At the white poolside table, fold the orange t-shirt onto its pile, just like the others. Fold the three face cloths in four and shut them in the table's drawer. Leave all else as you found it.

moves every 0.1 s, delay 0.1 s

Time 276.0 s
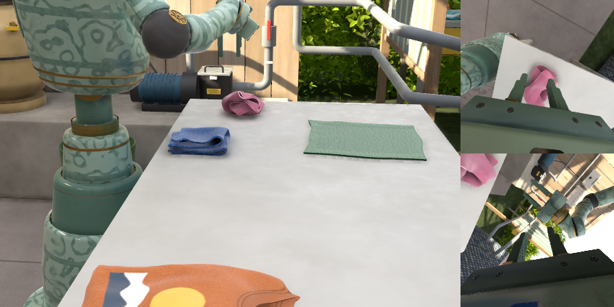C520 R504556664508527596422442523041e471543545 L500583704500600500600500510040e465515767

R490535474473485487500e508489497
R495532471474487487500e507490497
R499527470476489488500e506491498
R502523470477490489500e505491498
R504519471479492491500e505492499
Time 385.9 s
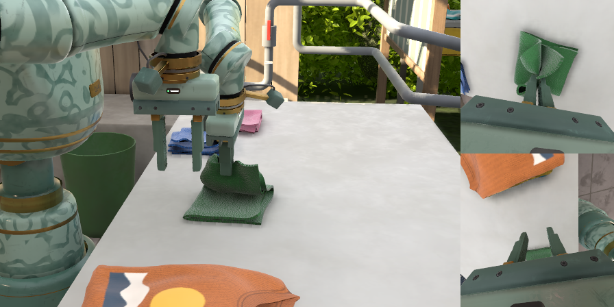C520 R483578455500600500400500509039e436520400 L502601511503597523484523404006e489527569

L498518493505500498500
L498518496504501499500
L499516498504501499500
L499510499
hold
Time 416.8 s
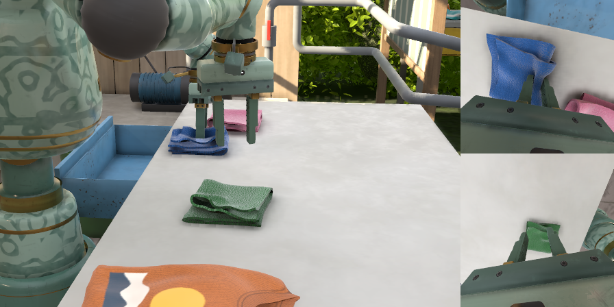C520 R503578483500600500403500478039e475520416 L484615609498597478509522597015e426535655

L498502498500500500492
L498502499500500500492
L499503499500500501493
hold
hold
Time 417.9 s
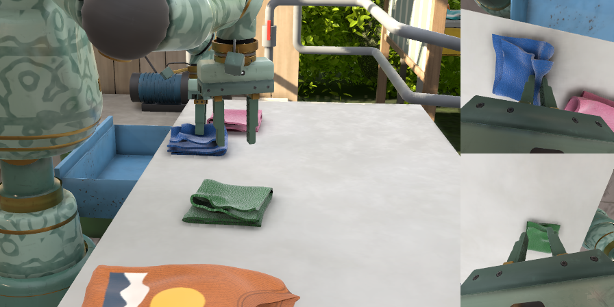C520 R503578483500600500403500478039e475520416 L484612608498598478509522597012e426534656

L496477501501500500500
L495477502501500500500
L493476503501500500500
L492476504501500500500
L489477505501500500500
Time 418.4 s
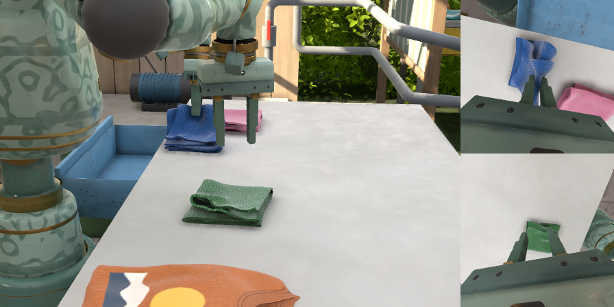C520 R503578483500600500403500478039e475520416 L481600609499598480509520598012e424528660

L486478507501500500500
L483479510502501500500
L481481511
L479484512501500501500
L477487513501500501500
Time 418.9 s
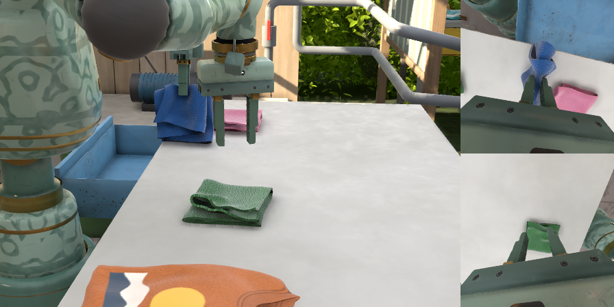C520 R503578483500600500403500478039e475520416 L473589614499598483509517598012e417520665

L475489513502500500500
L474492513
L473495514502500500500
L473497514
L472499512
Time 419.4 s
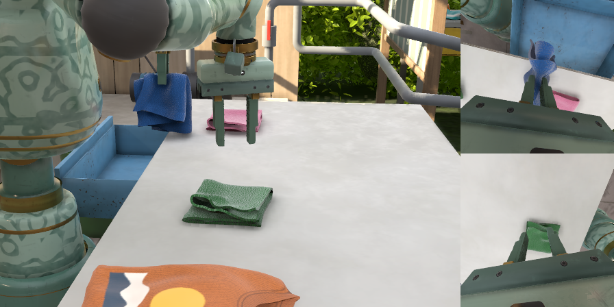C520 R503578483500600500403500478039e475520416 L459585621499599486509514599012e404511669

L472502511501500500500
L472505510502500500500
L473508508
L475512505502500501500
L476515503
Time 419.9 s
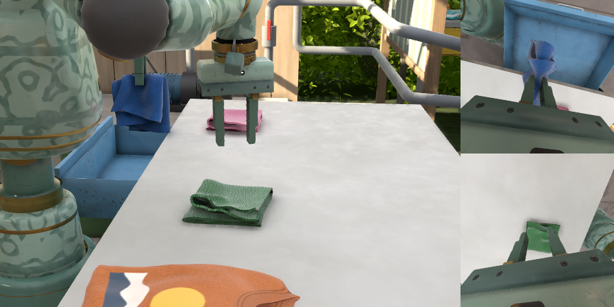C520 R503578483500600500403500478039e475520416 L445587626499599488509512599012e391503670

L479518500501500500500
L482520497501500500500
L486521495
L490521494501500499500
L492521492502500499500
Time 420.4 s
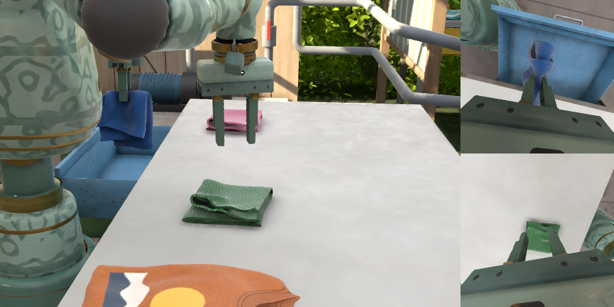C520 R503578483500600500403500478039e475520416 L435598625499599490509510599012e389503669

L494521491
L496520492501500500500
L497519492501500500500
L498518492
L499515492501500500500
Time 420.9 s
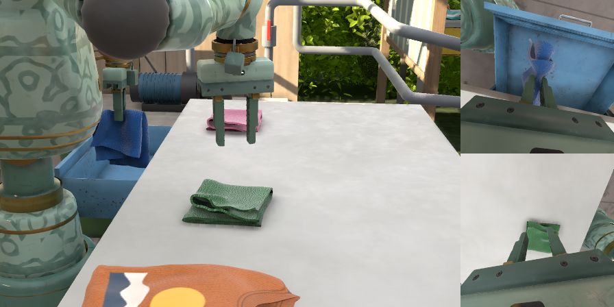C520 R503578483500600500403500478039e475520416 L432609620499600492509508599012e393511669

L499509495
hold
L500500500
hold
hold
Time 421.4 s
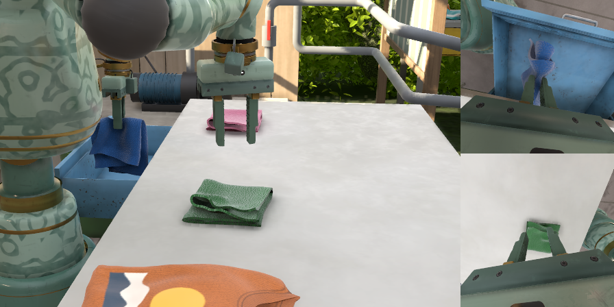C520 R503578483500600500403500478039e475520416 L432613619499600493509507599012e395515668

hold
hold
hold
hold
hold
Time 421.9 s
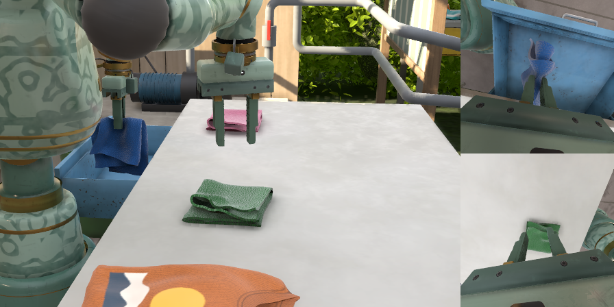C520 R503578483500600500403500478039e475520416 L432612619499600493509507599012e395515668

hold
hold
hold
hold
hold
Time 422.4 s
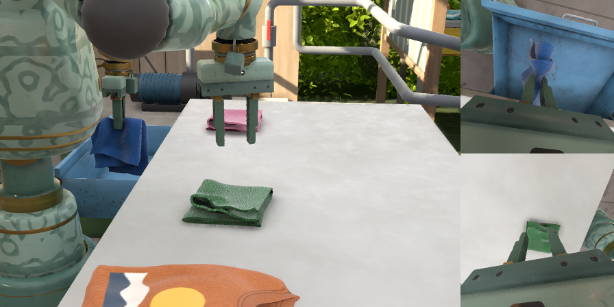C520 R503578483500600500403500478039e475520416 L432612619499600493509507599012e395515668

hold
hold
hold
hold
hold
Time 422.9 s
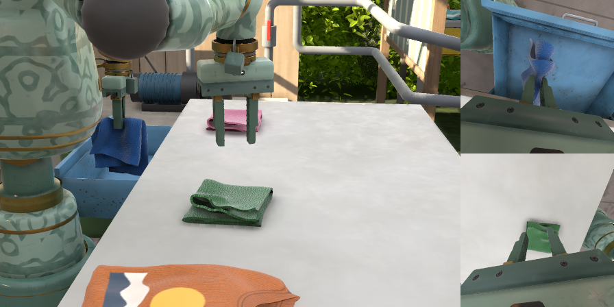C520 R503578483500600500403500478039e475520416 L432612619499600493509507599012e395515668

hold
hold
hold
hold
hold
hold
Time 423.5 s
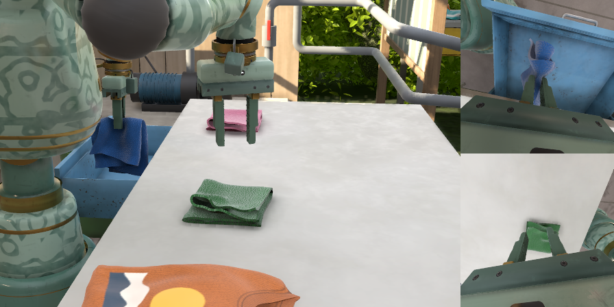C520 R503578483500600500403500478039e475520416 L432612619499600493509507599012e395515668

hold
L500502491
L500506483
L500508479
L500510480e512518495
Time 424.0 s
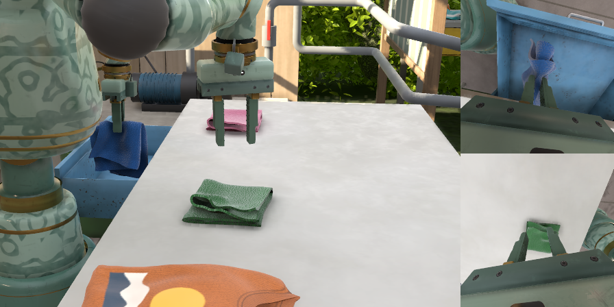C520 R503578483500600500403500478039e475520416 L433614614499600493509507599012e396519667

L500511481e512518494
L500511481e511518493
L500512481
L500514480
L499516481499500499500
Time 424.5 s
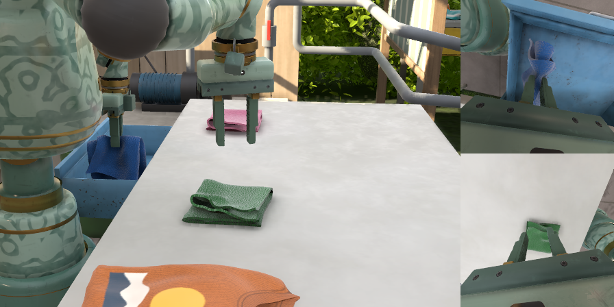C520 R503578483500600500403500478039e475520416 L433621604499600493509507599012e402529663

L498517484
L499515490498500500500
L499514497
L500513504497500500500
L501513509496500500500
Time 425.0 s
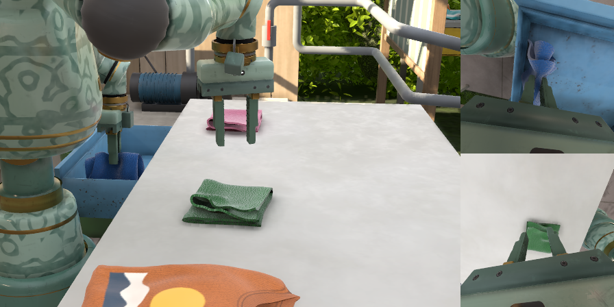C520 R503578483500600500403500478039e475520416 L433629599499600491509509599012e405537659

L501512512496500500500
L501512513496500501500
L501511514496500501500
L502511517497500500500
L502511518497500500500
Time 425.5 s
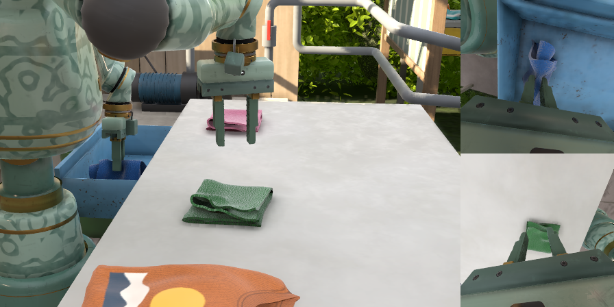C520 R503578483500600500403500478039e475520416 L433636605498599484509517598012e404535660

L501511518497500500500
L501512518497500500500
L501513517497500501500
L501514516497500501500
L501515515
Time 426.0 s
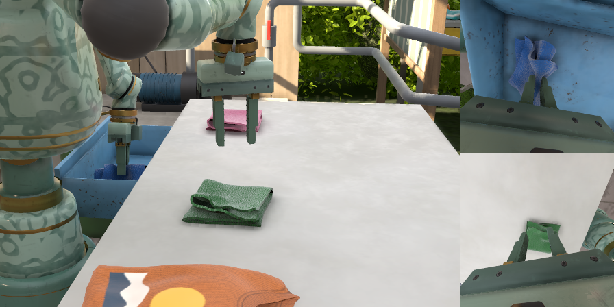C520 R503578483500600500403500478039e475520416 L434642615498598478509522597012e404533661

L501515513498500500500
L501514511
L501513509
L500512507
L499511504
